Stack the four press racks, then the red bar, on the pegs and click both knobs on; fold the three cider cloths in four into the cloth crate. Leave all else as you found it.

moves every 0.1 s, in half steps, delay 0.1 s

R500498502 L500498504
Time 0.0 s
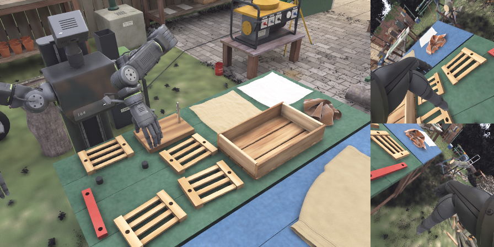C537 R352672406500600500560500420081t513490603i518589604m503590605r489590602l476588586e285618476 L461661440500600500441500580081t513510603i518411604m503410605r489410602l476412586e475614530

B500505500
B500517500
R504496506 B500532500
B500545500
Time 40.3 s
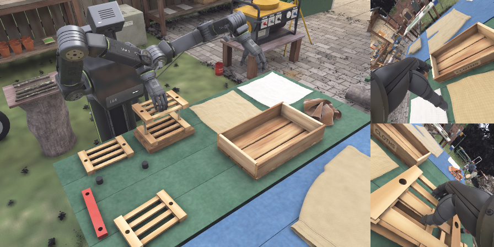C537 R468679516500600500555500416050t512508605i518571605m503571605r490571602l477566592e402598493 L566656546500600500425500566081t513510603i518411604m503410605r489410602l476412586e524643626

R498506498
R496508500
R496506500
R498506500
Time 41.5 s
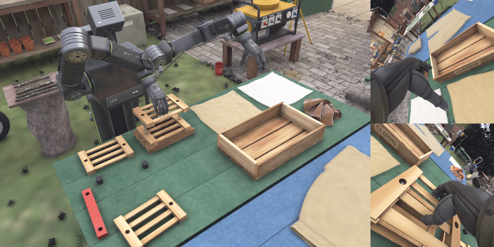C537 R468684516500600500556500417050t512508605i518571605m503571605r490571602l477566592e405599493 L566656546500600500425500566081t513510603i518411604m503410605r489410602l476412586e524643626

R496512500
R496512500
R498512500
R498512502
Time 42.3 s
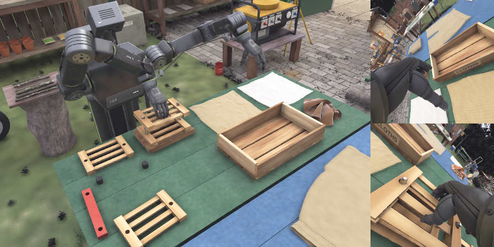C537 R468689516500600500556500417050t513508605i518571605m503571605r490571602l477566592e408601494 L566656546500600500425500566081t513510603i518411604m503410605r489410602l476412586e524643626

R498510500
R498512500e512512491
R498512500e515518485
R498512500e515522481
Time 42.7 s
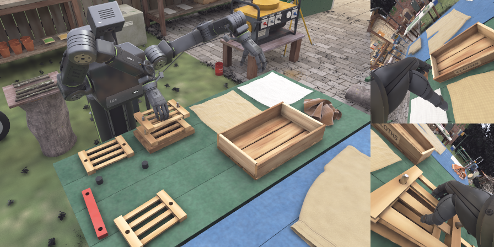C537 R468691515500600500556500417050t513508605i518571605m503571605r490571602l477566592e410602493 L566656546500600500425500566081t513510603i518411604m503410605r489410602l476412586e524643626

R498512502e513520485
R496512502
R496512500
R496512500e511516488
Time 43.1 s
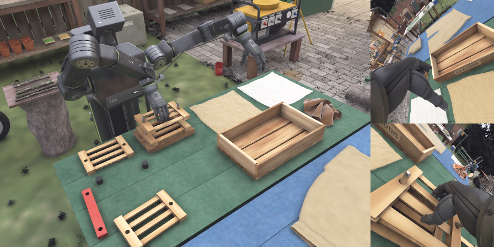C537 R468694515500600500556500417050t513508605i518571605m503571605r490571602l477566592e411605491 L566656546500600500425500566081t513510603i518411604m503410605r489410602l476412586e524643626

R498512500e513522485
R498512502e513526481
R498512500e513522485
R496512502
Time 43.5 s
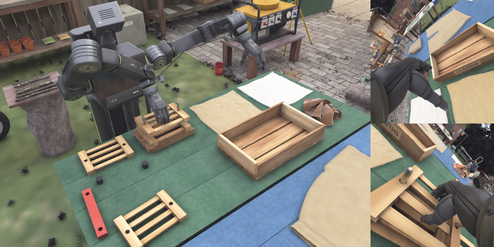C537 R468696515500600500556500417050t513508605i518571605m503571605r490571602l477566592e413609488 L566656546500600500425500566081t513510603i518411604m503410605r489410602l476412586e524643626

R496512500
R496512500t501535491e510518490
R498512500e511524484
R498512502e511528482
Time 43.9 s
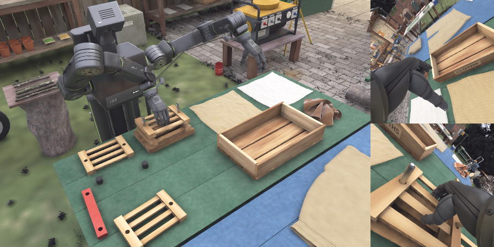C537 R468698515500600500556500417050t513508605i518571605m503571605r490571602l477566592e415612486 L566656546500600500425500566081t513510603i518411604m503410605r489410602l476412586e524643626

R498512500e511524486
R498512500
R496512500
R496512502e510518490
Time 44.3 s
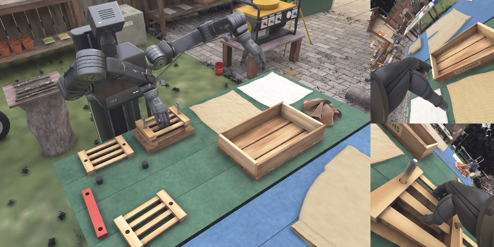C537 R468701515500600500556500417050t513508605i518571605m503571605r490571602l477566592e417615484 L566656546500600500425500566081t513510603i518411604m503410605r489410602l476412586e524643626

R498512502e511524486
R498510500e509528484
R498512500e509526486
R496512500
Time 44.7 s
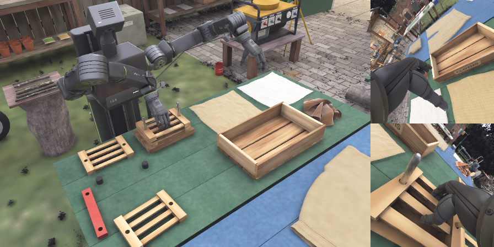C537 R468703515500600500556500417050t513508605i518571605m503571605r490571602l477566592e418619482 L566656546500600500425500566081t513510603i518411604m503410605r489410602l476412586e524643626

R496510502
Rt501536490i500479497
R498498500t501538489i500478496m500488498
hold
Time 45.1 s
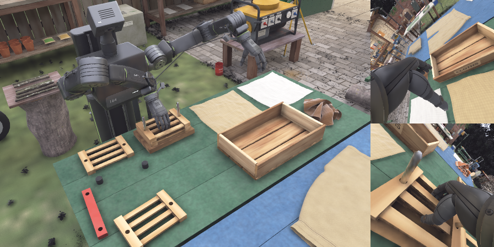C537 R468703515500600500556500417050t513509605i518571605m503571605r490571602l477566592e418620482 L566656546500600500425500566081t513510603i518411604m503410605r489410602l476412586e524643626

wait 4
R496500502t500526495i499486498m500492499r500496500
R496502502t500506500i500497500m500498500r500499500
Rt500499500i500501500m500501500r500501500l500501500
Rt500499500i500501500m500501500r500502500l500502500
Rt500499500i500502500m500502500r500502500l500503500
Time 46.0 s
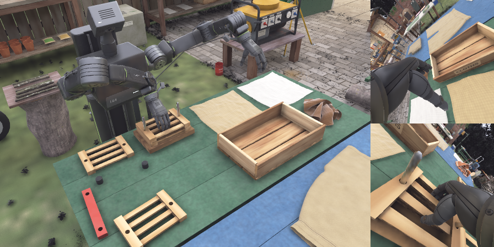C537 R468703516500600500556500417054t513506605i518572605m503572605r490572602l477566592e418620482 L566656546500600500425500566081t513510603i518411604m503410605r489410602l476412586e524643626

Rt500498500i500502500m500502500r500503500l500503500
Rt500493499i500506500m500507500r500506500l500509500
Rt500495500m500508500r500504500l501507500
Rt500498500i500502500m500508500r500501500
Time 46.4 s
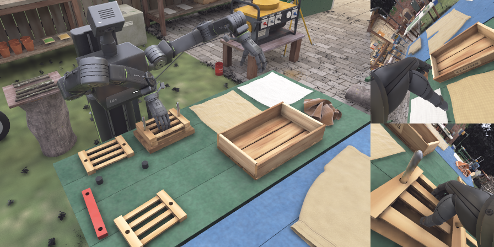C537 R467704516500600500556500417061t513502604i518577605m503576605r489577602l476574592e419620482 L566656546500600500425500566081t513510603i518411604m503410605r489410602l476412586e524643626

Rt500501500i500498500r500498500l500502500
R498494500t500507501i499496501m500499500
R498484500t501520499i499490500m500493499e494482510
R498470500t502532495i499483500m500489499e485464517
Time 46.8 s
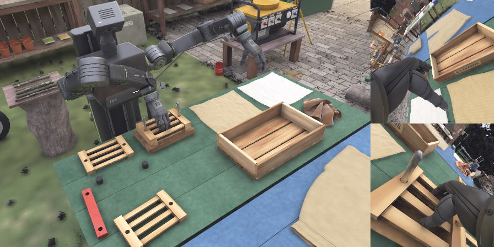C537 R468703516500600500556500417060t513505605i518576606m503579606r489576602l477577591e418619482 L566656546500600500425500566081t513510603i518411604m503410605r489410602l476412586e524643626

R496456500t500495500i500501500m500498500e477448527
R502442492t500491499i500503499m500501500r500501500l500501500e465438530
R515432475500500500500t499489499m500501500e453438526
R532428451t500493499i500502500e452456508
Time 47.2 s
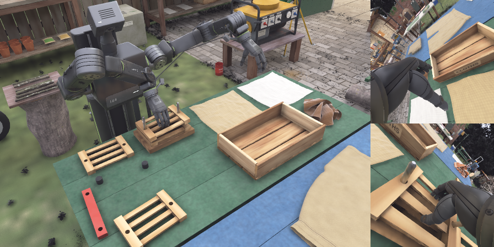C537 R468696515500600500556500417058t513505605i517575605m503575605r489576602l476578591e412609486 L566656546500600500425500566081t513510603i518411604m503410605r489410602l476412586e524643626

R547430428t500499500e457480486
R550442410e465500470
R545462406i500499500e476514467
R533478401e478520463
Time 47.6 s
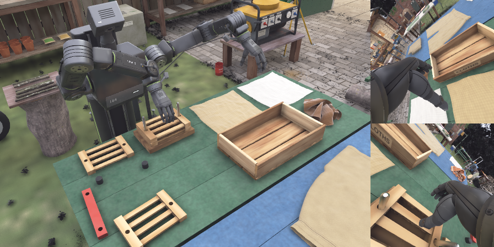C537 R476685503500600500556500417062t513501604i517577605m503576605r489577602l477578591e405607483 L566656546500600500425500566081t513510603i518411604m503410605r489410602l476412586e524643626

R519488395e474524461
R507492388e466524456
R496496384e460526456
R490498383e458526458
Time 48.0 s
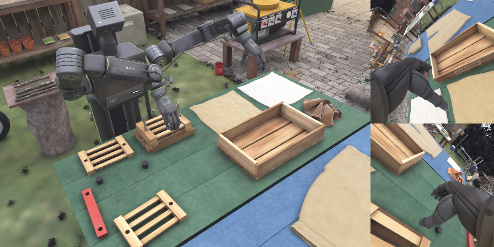C537 R480682484500600500556501417061t513502604i517576605m503576605r489577602l477578591e400611475 L566656546500600500425500566081t513510603i518411604m503410605r489410602l476412586e524643626

R485500387e460526460
R481502391498498500500e460526462
R475506393e458528464
R469512394498496500500e456530466
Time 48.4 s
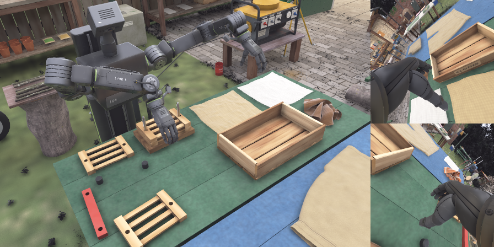C537 R478683465500600500556500417061t513502604i517576605m503576605r489577602l477578591e392616468 L566656546500600500425500566081t513510603i518411604m503410605r489410602l476412586e524643626

R463516394e455532468
R461520394500496500500e455534468
R459524394e459536470
R459528396500496500500e460548466
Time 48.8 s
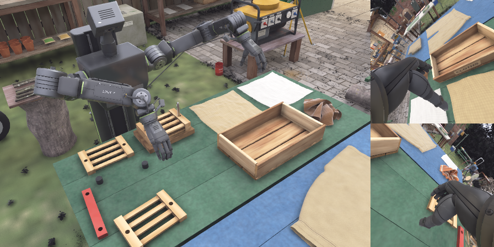C537 R472686446500600500558500419061t513502604i517576605m503576605r489577602l477578591e384621463 L566656546500600500425500566081t513510603i518411604m503410605r489410602l476412586e524643626

R459530396e462558466
R463532398498496498500
R467534398
R473536401
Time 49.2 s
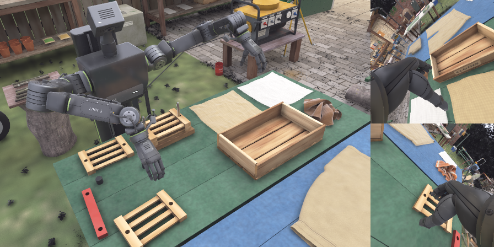C537 R466691428500600500560501420061t513502604i517576605m503576605r489577602l477578591e378631458 L566656546500600500425500566081t513510603i518411604m503410605r489410602l476412586e524643626

R479540403498498500500
R486542409
R492544420
R495540436
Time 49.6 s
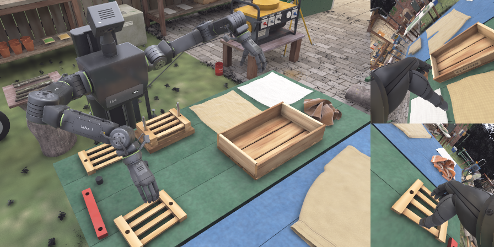C537 R463698411500600500561500421061t513502604i517576605m503576605r489577602l477578591e379639455 L566656546500600500425500566081t513510603i518411604m503410605r489410602l476412586e524643626

R498532452
R500522468
hold
hold
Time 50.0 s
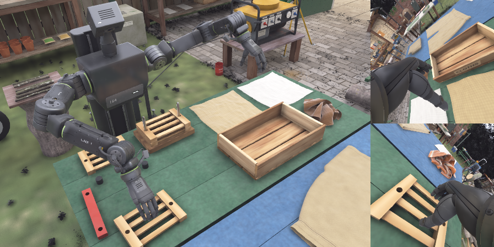C537 R463704402500600500561500421061t513502604i517576605m503576605r489577602l477578591e382644454 L566656546500600500425500566081t513510603i518411604m503410605r489410602l476412586e524643626

hold
hold
R500514502e510502500
R500528500e512508501
R500540500
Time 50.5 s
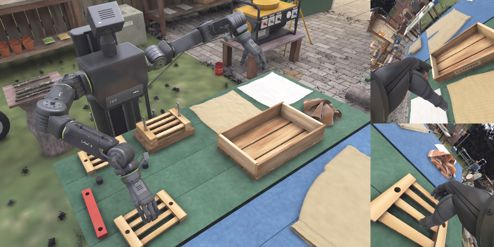C537 R463705402500600500561500421061t513502604i517576605m503576605r489577602l477578591e383644454 L566656546500600500425500566081t513510603i518411604m503410605r489410602l476412586e524643626

R498542502500498500500
R498528502
hold
hold
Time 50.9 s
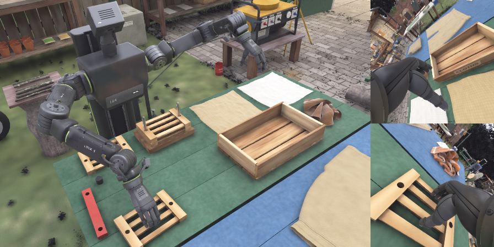C537 R463711402500600500561500421061t513502604i517576605m503576605r489577602l477578591e384646454 L566656546500600500425500566081t513510603i518411604m503410605r489410602l476412586e524643626

R498500502
hold
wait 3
R498502502
R498504500
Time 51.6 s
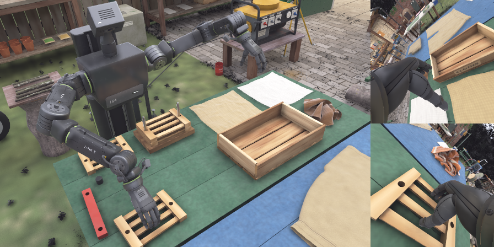C537 R463712402500600500561500421061t513502604i517576605m503576605r489577602l477578591e384646454 L566656546500600500425500566081t513510603i518411604m503410605r489410602l476412586e524643626

R498508500
R498508500
R498508502
R498508502
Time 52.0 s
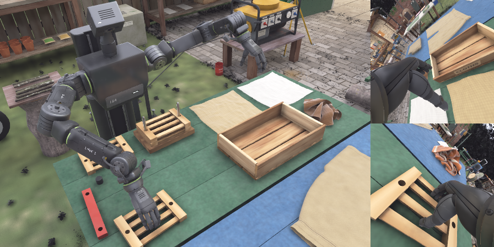C537 R463713402500600500561500421061t513502604i517576605m503576605r489577602l477578591e384647454 L566656546500600500425500566081t513510603i518411604m503410605r489410602l476412586e524643626

R498510502
R498510502
hold
hold
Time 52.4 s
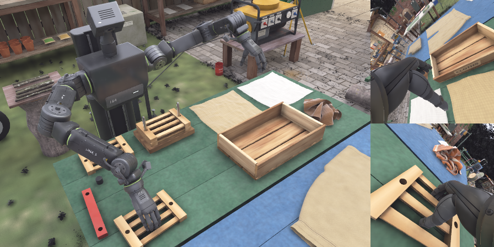C537 R463715402500600500561500421061t513502604i517576605m503576605r489577602l477578591e384648454 L566656546500600500425500566081t513510603i518411604m503410605r489410602l476412586e524643626

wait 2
R496498500t500506500i500494500m500494500r500494500l500495501
Rt500511500i500489500m500490500r500489500l500490501
Rt500509500i500496500m500498500r500494500l500495501
Rt501521498i500492500m500497499r500497500
